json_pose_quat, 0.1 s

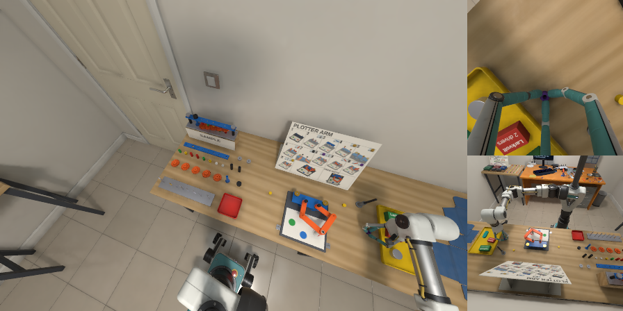R 599 -544 814, 0 0 -100, 87 50 0, 12, tips 0 -13 199, 10 6 199, -10 7 199. Base. Camera 239 21 1679, 44 24 -87, 47 -88 -1
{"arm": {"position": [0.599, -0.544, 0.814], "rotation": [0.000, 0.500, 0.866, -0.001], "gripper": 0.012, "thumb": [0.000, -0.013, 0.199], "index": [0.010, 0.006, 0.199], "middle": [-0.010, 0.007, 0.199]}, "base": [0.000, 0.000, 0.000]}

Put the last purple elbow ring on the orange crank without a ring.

{"arm": {"position": [0.599, -0.543, 0.820], "rotation": [0.000, 0.502, 0.865, -0.001], "gripper": 0.001, "thumb": [0.000, 0.000, 0.194], "index": [-0.005, -0.004, 0.192], "middle": [0.005, -0.003, 0.192]}}
